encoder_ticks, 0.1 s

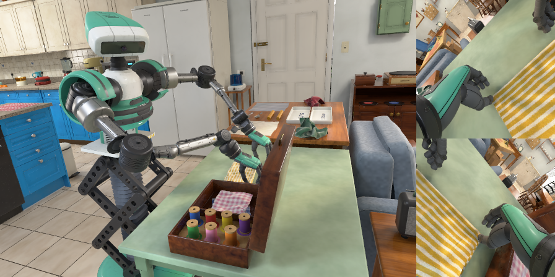R joints 61 21 -77 84 28 -60 52, 562 16 26, 3 -1 -100, 96 29 3, 25, tips 15 27 124, 21 66 125, 4 67 125, -12 67 121, -28 69 109. L joints 93 54 -119 96 43 -33 65, 559 238 24, 3 0 -100, -99 16 -3, 25, tips 15 -27 124, 21 -67 125, 4 -67 125, -13 -68 122, -28 -69 109. Torso joints 270. Base. Camera 810 -987 564, -37 87 -32, 93 36 -9
2745,2283,1173,2999,2366,1360,2640,25,15,27,124,21,66,125,4,67,125,-12,67,121,-28,69,109,3103,2665,698,3142,2536,1672,2784,25,15,-27,124,21,-67,125,4,-67,125,-13,-68,122,-28,-69,109,270,0,0,2048

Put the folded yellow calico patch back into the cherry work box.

2754,2289,1177,3005,2358,1368,2629,25,15,26,124,21,67,126,4,67,125,-12,67,121,-28,69,109,3111,2677,705,3150,2525,1685,2772,25,15,-27,124,21,-68,126,4,-66,125,-13,-68,122,-28,-70,109,270,0,0,2048
